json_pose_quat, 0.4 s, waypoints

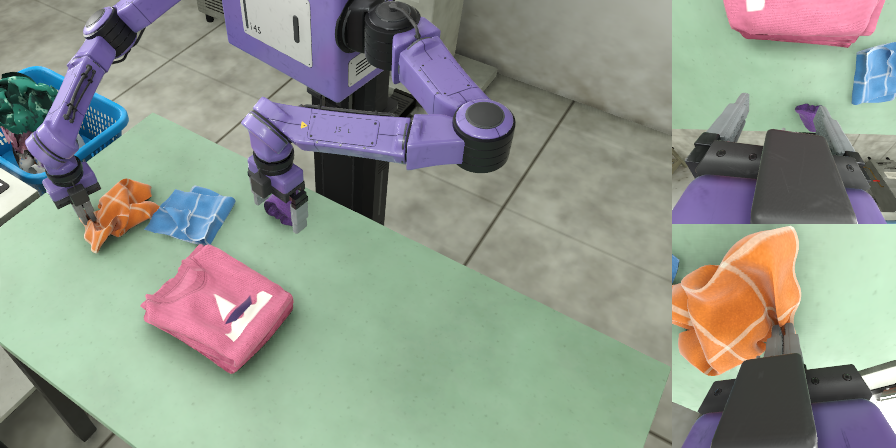R 569 -177 814, -1 1 -100, 98 -20 -1, 6. L 367 232 963, 0 0 -100, -2 -100 0, 94. Base. Camera 878 828 1835, -48 -43 -76, -66 75 0
{"right": {"position": [0.569, -0.177, 0.814], "rotation": [0.004, -0.776, -0.631, 0.001], "gripper": 0.006}, "left": {"position": [0.367, 0.232, 0.963], "rotation": [0.000, -1.000, 0.012, 0.001], "gripper": 0.094}, "base": [0.000, 0.000, 0.000]}

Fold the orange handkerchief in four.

{"right": {"position": [0.564, -0.177, 0.810], "rotation": [0.005, -0.776, -0.631, 0.005], "gripper": 0.001}, "left": {"position": [0.368, 0.232, 0.963]}}
